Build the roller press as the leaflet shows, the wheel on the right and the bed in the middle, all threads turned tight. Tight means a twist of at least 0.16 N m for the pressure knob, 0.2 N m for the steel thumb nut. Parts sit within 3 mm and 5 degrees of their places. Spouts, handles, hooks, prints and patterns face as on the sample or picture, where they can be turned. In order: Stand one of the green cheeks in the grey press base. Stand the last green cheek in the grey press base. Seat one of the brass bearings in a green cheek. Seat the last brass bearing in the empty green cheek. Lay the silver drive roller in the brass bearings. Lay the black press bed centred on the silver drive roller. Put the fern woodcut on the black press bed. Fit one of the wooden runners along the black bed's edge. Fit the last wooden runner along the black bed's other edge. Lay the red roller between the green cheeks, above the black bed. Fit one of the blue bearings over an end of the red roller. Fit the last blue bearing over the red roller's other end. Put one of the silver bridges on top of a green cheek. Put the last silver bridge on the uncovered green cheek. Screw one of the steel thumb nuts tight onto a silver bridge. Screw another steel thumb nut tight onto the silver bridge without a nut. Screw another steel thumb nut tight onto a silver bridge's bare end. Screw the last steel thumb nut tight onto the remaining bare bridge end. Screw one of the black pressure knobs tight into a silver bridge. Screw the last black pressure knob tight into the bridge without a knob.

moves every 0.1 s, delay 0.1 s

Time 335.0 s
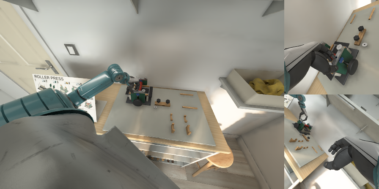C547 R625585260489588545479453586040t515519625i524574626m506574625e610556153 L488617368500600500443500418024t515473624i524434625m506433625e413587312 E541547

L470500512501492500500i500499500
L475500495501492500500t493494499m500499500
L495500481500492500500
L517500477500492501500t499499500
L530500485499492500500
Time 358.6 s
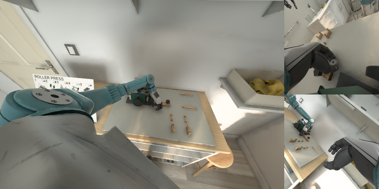C547 R625585260489588545479453586040t515519625i524574626m506574625e610556153 L526649355500600500431500572021t515471624i524434625m506436626e461587329 E541547

Li500503500m500499499
Li500504500m500499500
Li500505500
Lt500497500i500501500
Lt501491498i499502499m500503499
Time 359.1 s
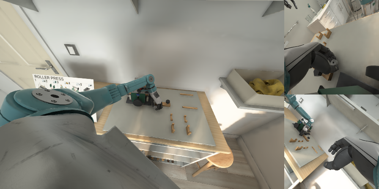C547 R625585260489588545479453586040t515519625i524574626m506574625e610556153 L525649355500600500431500572021t515473624i524438626m506436625e461587329 E541547

Lt501485496i499504498m500506497
Lt501485495i499507497m500506497
Lt501486496i499509497m500507497
Lt501489497i499508498m500505498
Lt501491498i499507498m500504499
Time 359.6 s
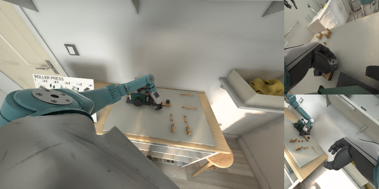C547 R625585260489588545479453586040t515519625i524574626m506574625e610556153 L525649355500600500431500572016t515469624i524437625m506438624e461587329 E541547

hold
hold
L500488500500498500500
L499475502500496500500
L496463505501492500500
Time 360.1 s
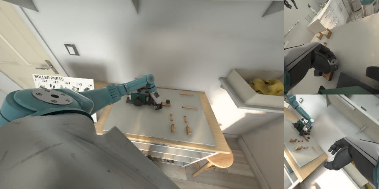C547 R625585260489588545479453586040t515519625i524574626m506574625e610556153 L526648355500600500430500572017t515470624i524438625m507438625e460587329 E541547

L494454508500487500500
L492444511500483500500t502489497e472484510
L491438513500479499500t502487497m499505498e471480510
L489438515500476499500t502486496i498508498
L488444517499473500500t502485496m500506498
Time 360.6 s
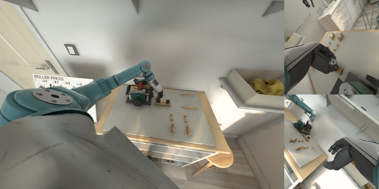C547 R625585260489588545479453586040t515519625i524574626m506574625e610556153 L522622359500600501414499552017t515470624i524438625m506438625e447580333 E541547

L487464519499469500500
L486483521499467500500
L485496521499466500500
L485499521500466500500
L485500521500466500500t501488496m499505498
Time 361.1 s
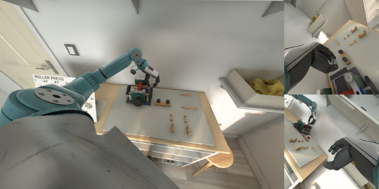C547 R625586260489588545479453586040t515519625i524574626m506574625e610556153 L515605370500600500400500498016t516469624i524437626m507438625e434574334 E541547

L485500521500466500500t501486496i499509497m499506498
L485500521500466500500t501488496m500505498
L485500521500466499500t501490497i499507497m500504498
L485500520500466499500t501489497i498507498
L486500521500466500500
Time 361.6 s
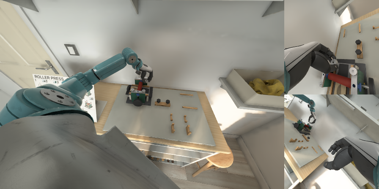C547 R625586260489588545479453586040t515519625i524574626m506574625e610556153 L507605381500600500420500440017t515470624i524438625m506438625e427573332 E541547

L486501521500466500500t501488497
L486500521500466500500t501486496i499509497m500505498
L485500520500466500500
L485500520500466500500
L486502521500466501500
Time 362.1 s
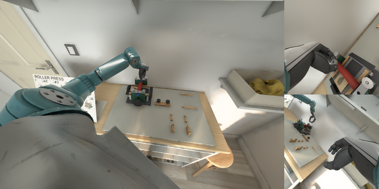C547 R625586260489588545479453586040t515519625i524574626m506574625e610556153 L500605392500600500470500405016t515470624i524438625m506438625e431575332 E541547

L486503521500466501500
L486507520500468500500
L487510519501470500500
L489510516501474501500
L491509513500479501500
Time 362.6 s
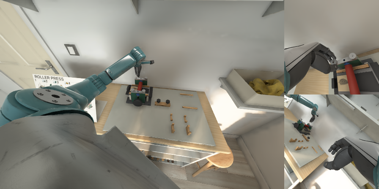C547 R625585260489588545479453586040t515519625i524574626m506574625e610556153 L491609404500600500534500406016t515470624i524438625m506438625e446578335 E541547

L494507509500485500500
L496505506500490500500
L498502502500495500500
hold
hold
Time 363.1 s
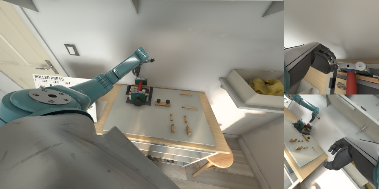C547 R625586260489588545479453586040t515519625i524574626m506574625e610556153 L489611407500600500553500415016t515470624i524438625m506438625e451578335 E541547

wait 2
L499501501
L499503501
L499505500500499500500
L499506500
L499506500
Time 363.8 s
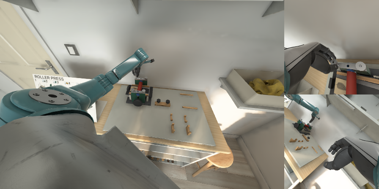C547 R625586260489588545479453586040t515519625i524574626m506574625e610556153 L489612407500600500553500415016t515470624i524438625m506438625e451578335 E541547

L500506500
L500506500t503486496i498509497
L500506500
L500505500
L500505500
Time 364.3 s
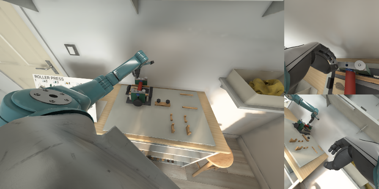C547 R625586260489588545479453586040t515519625i524574626m506574625e610556153 L488615407500600500553500415016t516470624i524438625m506439625e451579335 E541547

L500504500
L500500500
hold
hold
Lt501485496m500503499
